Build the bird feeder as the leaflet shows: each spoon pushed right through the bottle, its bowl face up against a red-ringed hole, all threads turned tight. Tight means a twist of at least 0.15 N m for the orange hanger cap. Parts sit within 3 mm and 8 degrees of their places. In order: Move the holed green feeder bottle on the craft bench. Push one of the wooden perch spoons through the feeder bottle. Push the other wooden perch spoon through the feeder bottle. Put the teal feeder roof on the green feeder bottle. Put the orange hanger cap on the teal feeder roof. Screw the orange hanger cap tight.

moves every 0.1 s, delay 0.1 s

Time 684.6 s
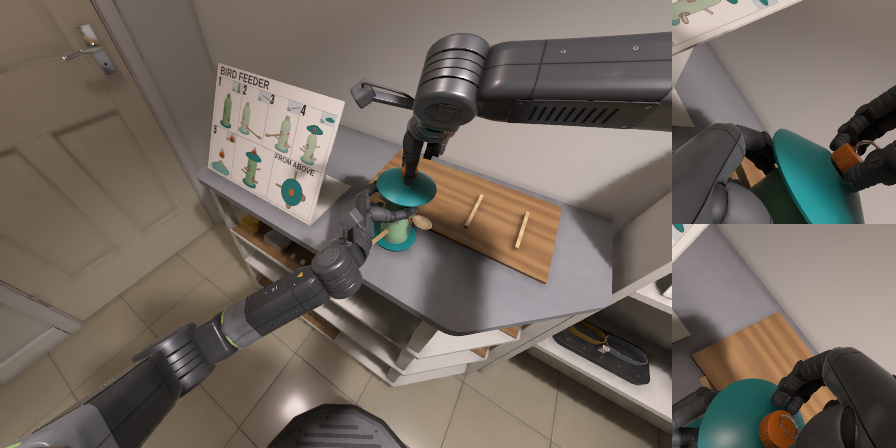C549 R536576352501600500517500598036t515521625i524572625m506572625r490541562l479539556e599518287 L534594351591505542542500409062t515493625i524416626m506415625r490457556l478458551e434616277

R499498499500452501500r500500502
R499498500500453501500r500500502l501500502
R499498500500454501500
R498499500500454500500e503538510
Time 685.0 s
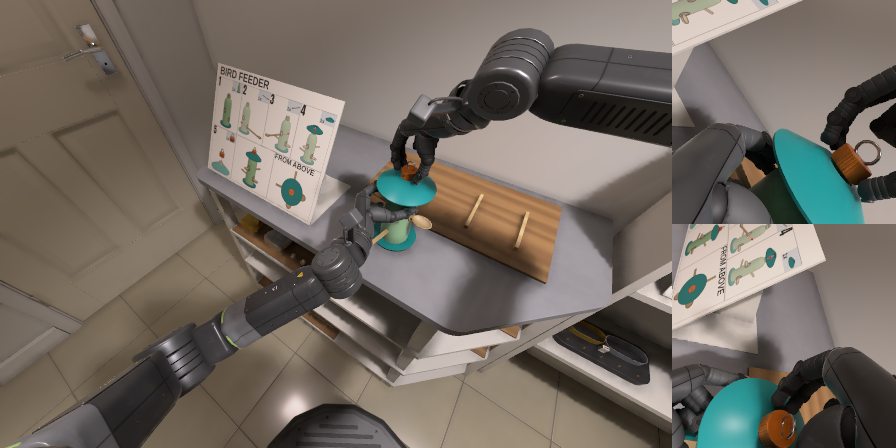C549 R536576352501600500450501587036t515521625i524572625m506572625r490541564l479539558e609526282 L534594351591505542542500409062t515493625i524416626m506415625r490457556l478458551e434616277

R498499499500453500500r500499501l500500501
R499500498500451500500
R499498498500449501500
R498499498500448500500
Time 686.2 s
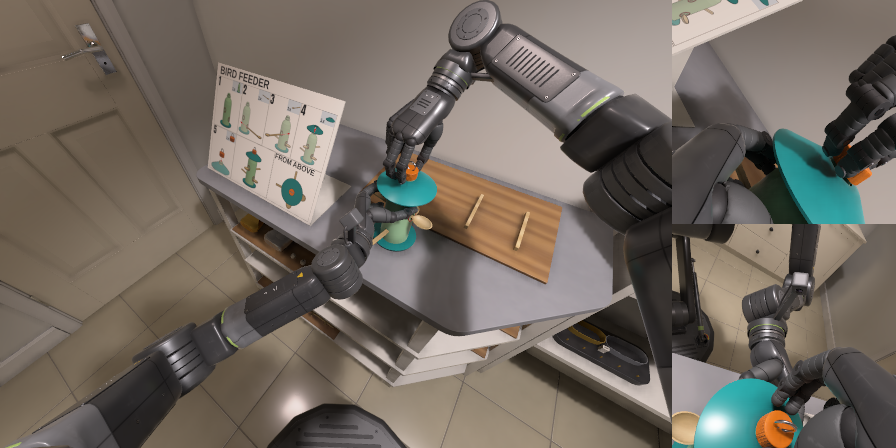C549 R536576351499600500419499442036t515521625i524572625m506572625r490540566l479539560e585542301 L534594351591505542542500409062t515493625i524416626m506415625r490457556l478458551e434616277

R500499499500501499500t500506500i500495500m500495500
hold
Ri500495500m500495500
R499499499500501500500t500500499i500495500m500495500
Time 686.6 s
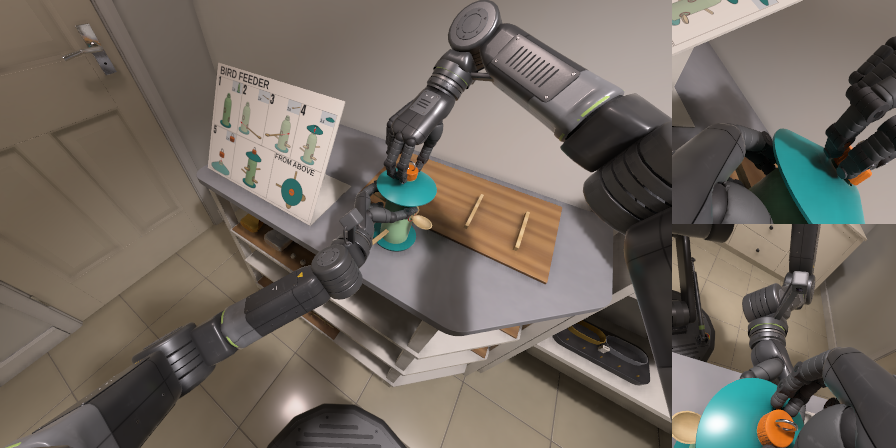C549 R536576351500600500418500443030t515524625i524568625m506569625r490540566l479539560e585542301 L534594351591505542542500409062t515493625i524416626m506415625r490457556l478458551e434616277

Ri500495500m500495500
R499499499500501500500i500495500m500495500
Ri500501500m500495500
R499499499501502500500t500504499i500498499m500499499
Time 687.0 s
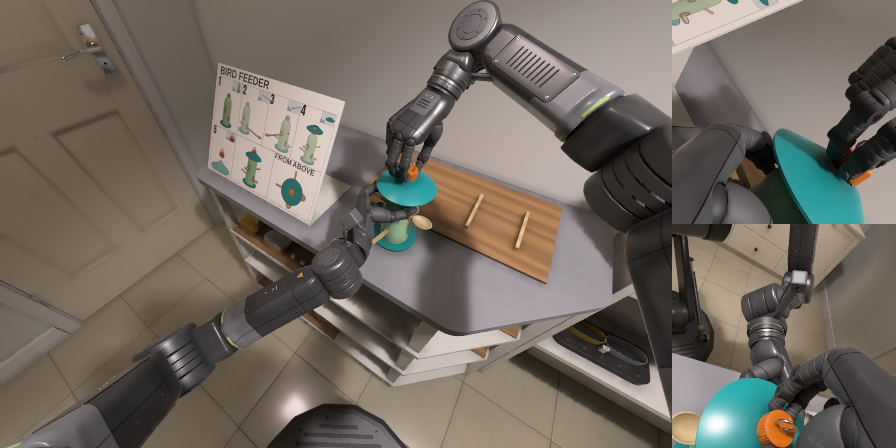C549 R536576351500600500417500444026t515523624i524564626m506564626r490540566l479539560e585542301 L534594351591505542542500409062t515493625i524416626m506415625r490457556l478458551e434616277

Rt501510498i499496498m500498498r500500498l500500498
R500499499500503500500t501512498i499494499m500497498r500500497l501500497
R499498499500514500500i499495499e514498494
R499498500500527500500t501510499m500496499r500500497l501501497
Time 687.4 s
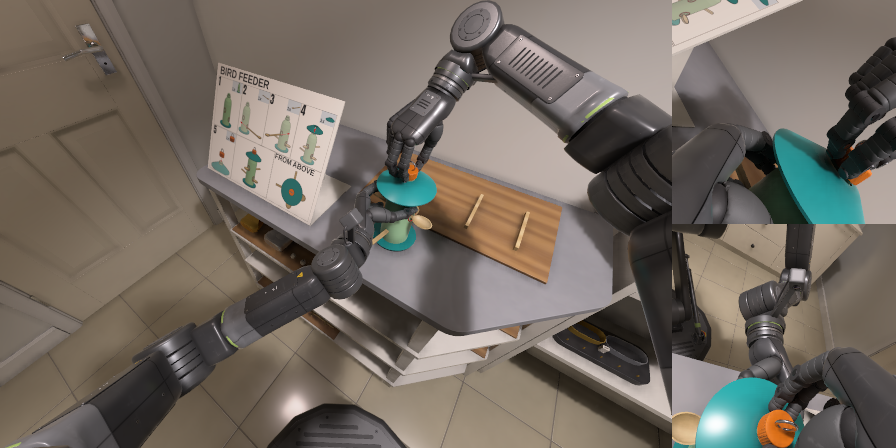C549 R536576351500600500416500446024t515524624i524564625m506564625r490540564l479539558e586542301 L534594351591505542542500409062t515493625i524416626m506415625r490457556l478458551e434616277

R500499500500539500500r500500497
R500499500500546500500m500495498l500500498e540496476
R500499500501551500500t502511497i499494498r500500497l500500498
R500499500501552500500t502512497m500494498l500500498
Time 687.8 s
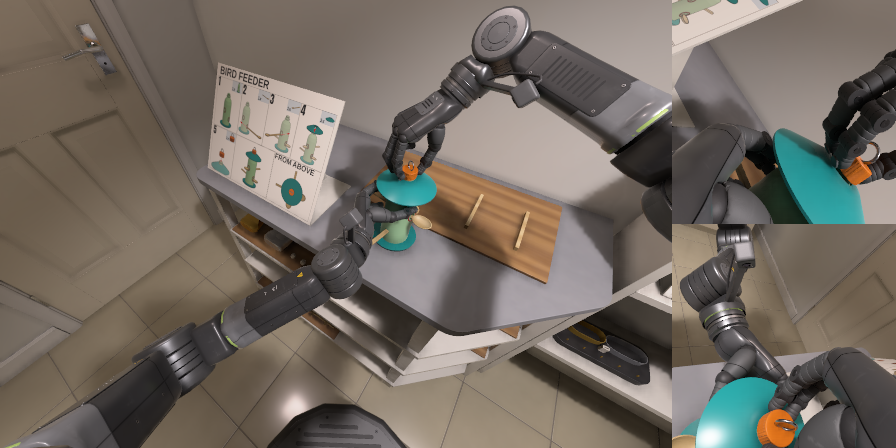C549 R536576352501600500400501493024t515525624i524564625m506564625r490540561l479540555e600541294 L534594351591505542542500409062t515493625i524416626m506415625r490457556l478458551e434616277

R500499500500550501500t502514497i499493498r500501497l500501498
R500499501500548501500t501513497l500501498e515481483
R500499500500547500500r500501498
R500499500501546500500r500501498l500501499
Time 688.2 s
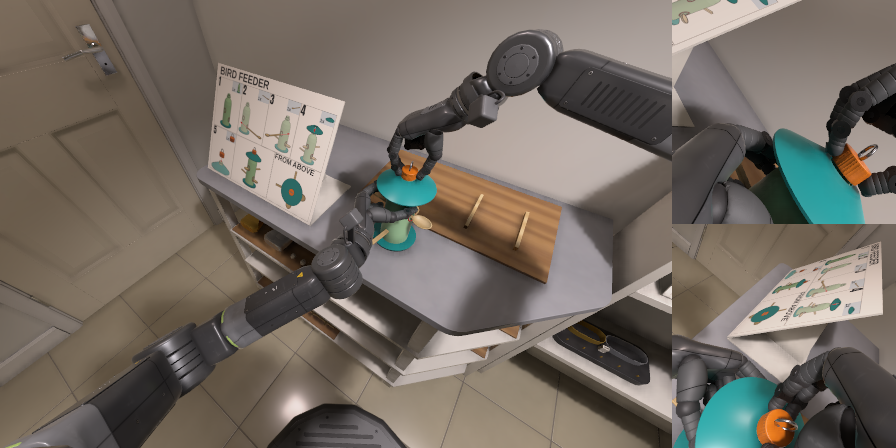C549 R536576352500600499420501560023t515525624i524564625m507563625r490541558l479540553e610535285 L534594351591505542542500409062t515493625i524416626m506415625r490457556l478458551e434616277

R500499500501548500500
R500499500500549500500e483475505
R500499500500550500500r499502499l500501499
R500499500500551500500
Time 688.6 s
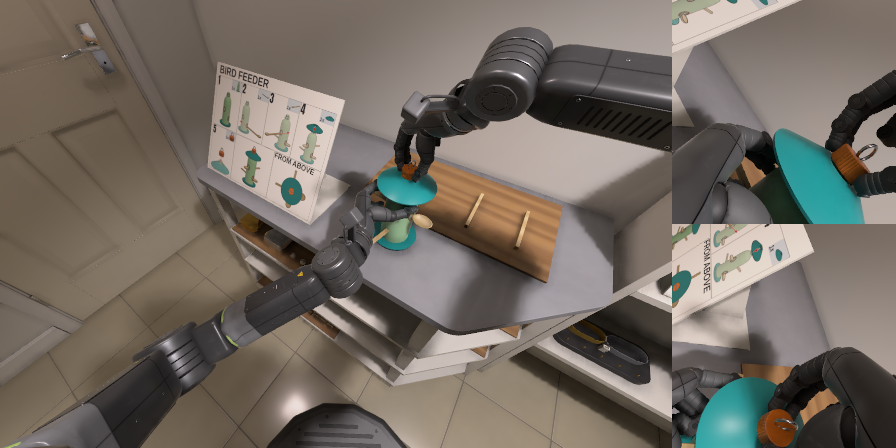C549 R536576352500600500474500597023t515525624i524563625m507563625r490542556l478541551e608526284 L534593351591505542542500409062t515493625i524416626m506415625r490457556l478458551e434616277

R500499499500551500500e463482518
R501499499500551500500
R501499498500551499500
R500499498500552499500e455495519
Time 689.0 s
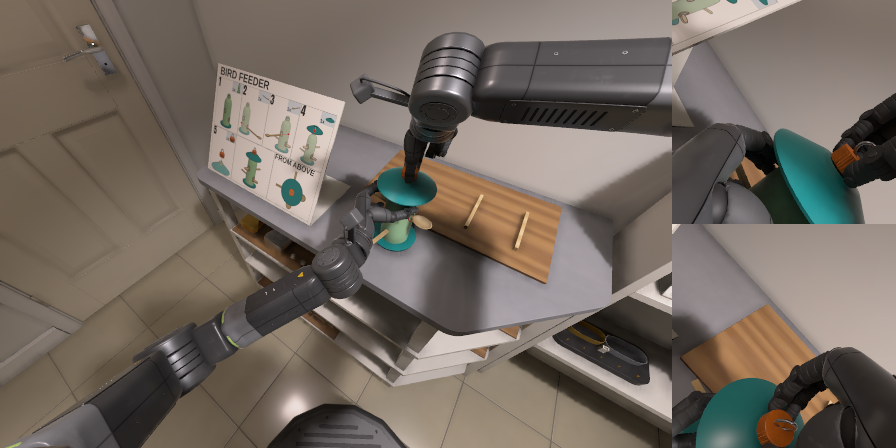C549 R537576353499600500544500590023t515525624i524563625m507563625r490543556l478542551e594519290 L534594351591505542542500409062t515493625i524416626m506415625r490457556l478458551e435616277

R500499498500549499500 Lt500486499m500508498
R500499498500542500500e463497512
R500499498499529500500e472494506
R500499498499514500500
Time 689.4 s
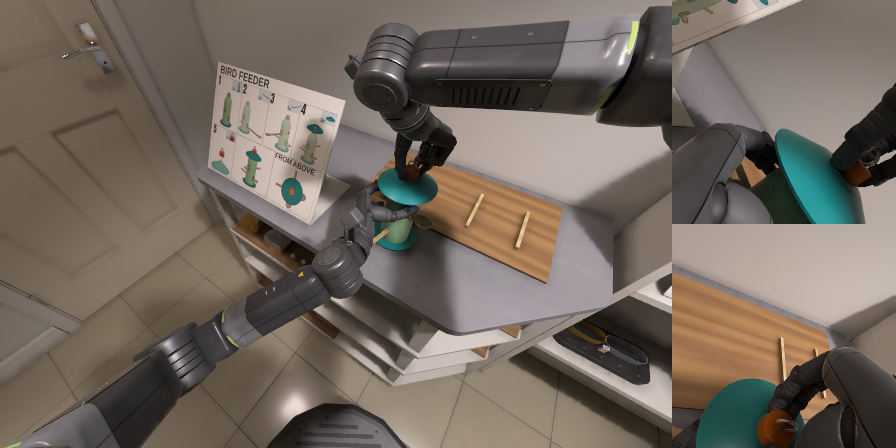C549 R537576352500600501593500538023t515525624i524563625m507563625r490543556l478542551e576516296 L535594351591505542542500409062t515493624i524416626m506416625r490457556l478458551e435616277

Rt502512498i499495499m499495498
Rt502510498i499496499m499496498
Rt502512497i499495498m499495498
Rt501506499i499497499m500498499
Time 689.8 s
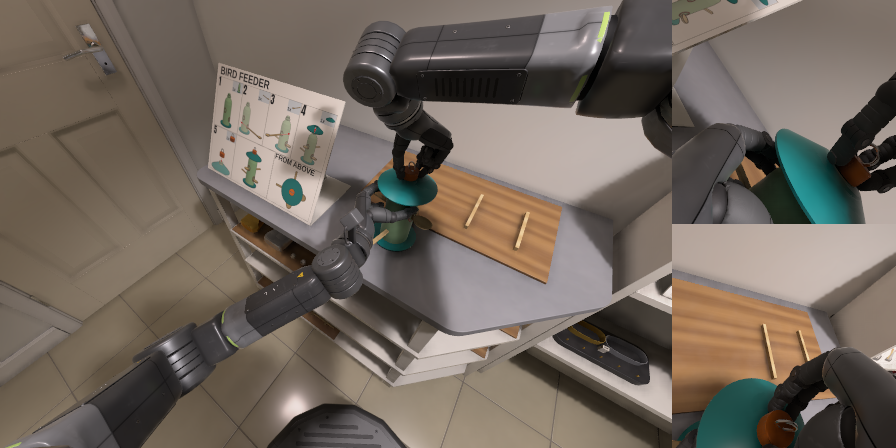C549 R537576352500600500595500531024t515524624i524563625m506563625r490543556l478542551e575516297 L535594351591505542542500409062t515493624i524416626m506416625r490457556l478458551e435616277

R500499499500499500500t499500500i501500500m501500500
Rt500499500i500501500m501501500
R500499499500499500500t500499500i500502500m500502500
R500499499500492500500t500499500i500503500m500503500
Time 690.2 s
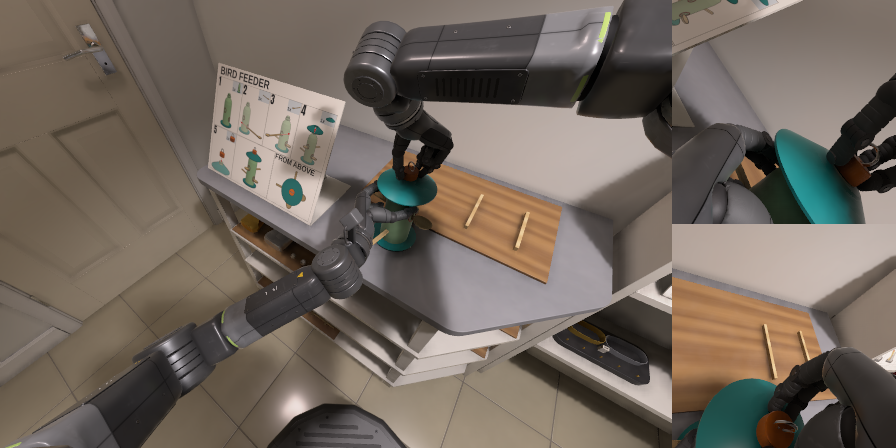C549 R537576352500600500595500532026t514522625i525563625m507563625r490543556l478542551e575516297 L534594351591505542542500409062t515493624i524416626m506416625r490457556l478458551e435616277

R500499499500480500500t500498500i500503500m500504500
R500499500500466500500t500496500i500507500m500507500r500498504l501498503e526495489
R500499500500456500500m500506500r500499504l500499503
R500498500500451500500t500499500r500498507l501497504
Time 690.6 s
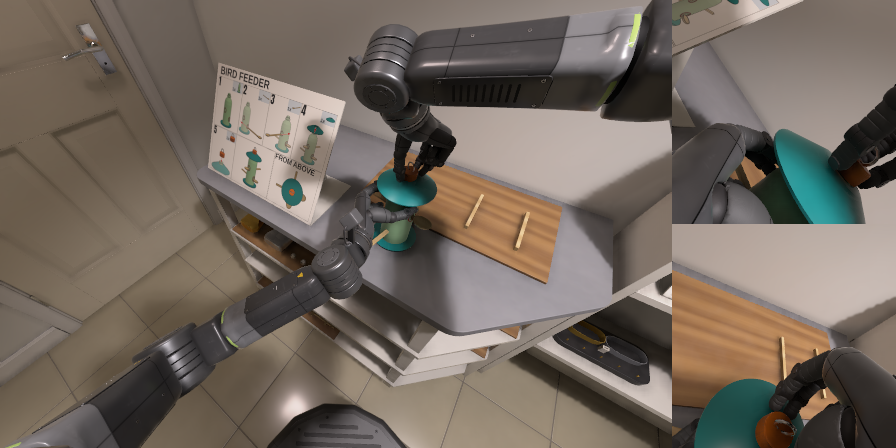C549 R537576352500600500583500556033t515520625i524567625m507568625r490543556l478542551e581515294 L534594351591505542542500409062t515493624i524416626m506416625r490457556l478458551e435616277

R499498499500449501500t500501500r500500504l501499505e544507481
R499499499500448501500t500503500r500500504l500500503
R498499499500448501500r500500502l500500503
R498499500500449501500t500502500r500500502e534521485
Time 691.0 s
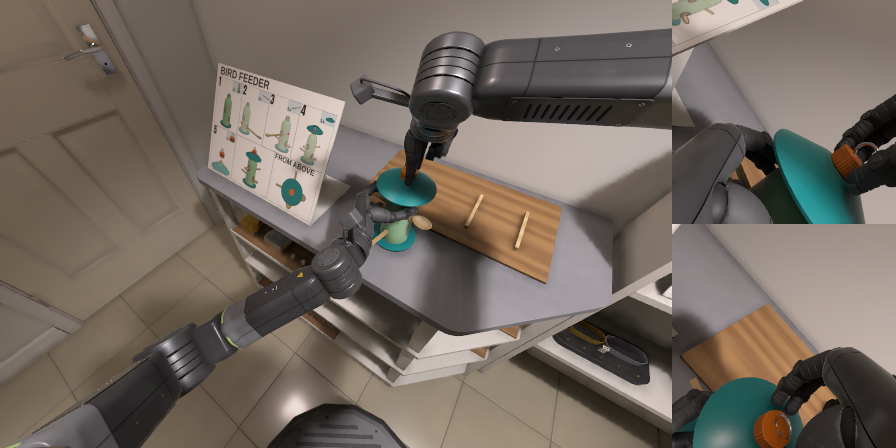C549 R537576352500600499526501597038t515519625i524572625m507572625r490541563l479540557e598517287 L534594351591505542542500409062t515493624i524416626m506416625r490457556l478458551e434616277

R498499500500451501500l501499502
R499498500501453501500r500500501
R498499499501455501500r500499501
R498499499500455501500l500500501
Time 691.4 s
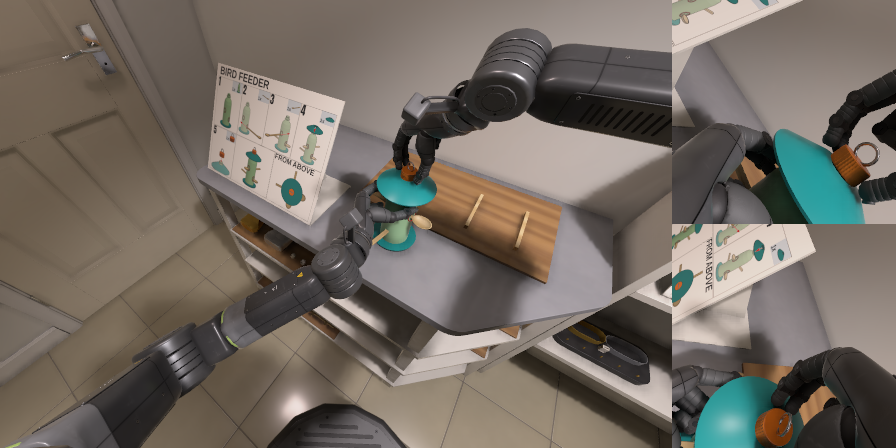C549 R537576352501600499457501590036t515521625i524572625m507572625r490541565l479539559e609526282 L534594351591505542542500409062t515493624i524416626m506416625r490457556l478458551e434616277

R498499499500454500500r500499501
R499499499500453500500
R498499498500451500500
R498499498500450500500
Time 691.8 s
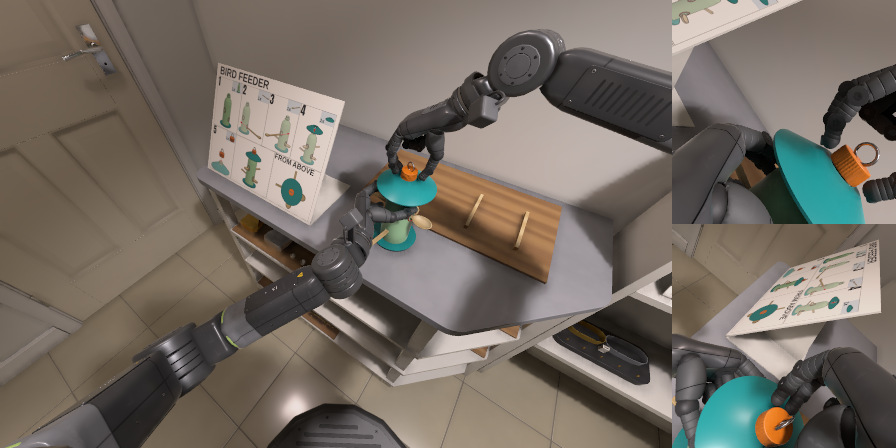C549 R536576352501600500411501546036t515521625i524572625m507572625r490540566l478539560e609536286 L534594351591505542542500409062t515493624i524416626m506416625r490457556l478458551e434616277

R498499498500448500500e464509527
R499499498500449500500
R498498498500454500500
R499499498500462499500
